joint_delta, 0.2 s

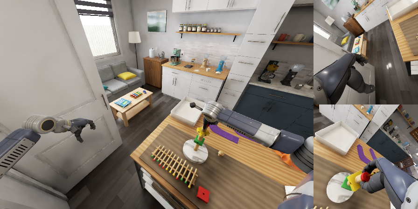R joints 51 83 -93 90 47 -83 86, 568 -312 1198, 0 1 -100, 73 -68 0, 22, tips 14 27 124, 24 65 125, 6 64 125, -10 41 57, -22 42 51. L joints 84 74 -83 95 75 -60 -3, 496 400 1212, 2 3 -100, -98 20 -1, 74, tips 15 -2 124, 24 -91 125, 7 -91 126, -10 -40 66, -21 -39 60. Torso joints 835. Base. Head 0 37. Camera 120 0 1710, 79 0 -61, 0 -100 0

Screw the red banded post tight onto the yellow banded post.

R422487518431494366660485t503517496i498491498m500494498r500500500l500500500 L501497497500498502499499t500500500i500500500m500500500r500500500l500500500 T503 B500500500
